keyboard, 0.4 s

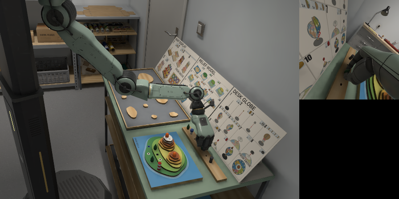R 336 863 959, 1 100 -5, 29 -5 -96, 2, tips 20 40 148, 22 69 150, 8 52 85, -14 49 75. Base. Camera 904, 5 54 84, 100 -8 0

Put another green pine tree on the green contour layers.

> a31 r35 s15 x2 index 0 -1 -1 middle 0 0 -5 ring 0 1 -3
